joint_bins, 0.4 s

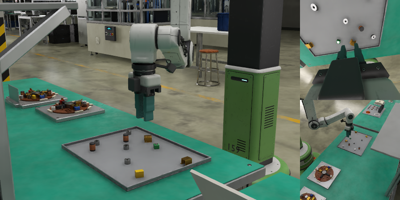R joints -46 -5 6 117 0 -111 42, 620 159 92, 0 0 -100, -2 -100 0, 27. Torso joints 602. Base. Camera 1264 1003 411, -60 -76 -25, -78 62 -1

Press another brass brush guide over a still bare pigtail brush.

114 162 107 90 126 132 163 74 128 128 128 128
